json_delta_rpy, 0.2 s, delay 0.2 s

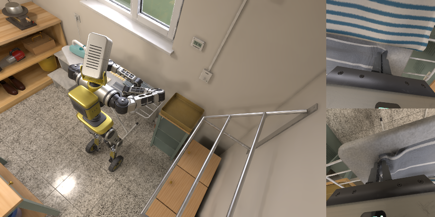R 302 -79 895, 23 1 -97, 3 100 2, 10. L 390 -88 893, 3 1 -100, -4 -100 -1, 2. Base. Camera -460 -696 2195, 56 21 -80, 56 -81 18

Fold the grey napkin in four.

{"right": {"position": {"x": 0.1, "y": 1.1, "z": 5.4}, "grip": 0.04}, "left": {"position": {"x": -0.1, "y": 0.9, "z": 5.3}, "rotation": {"roll": 0.2, "pitch": 0.0, "yaw": 0.4}, "grip": 0.00}}
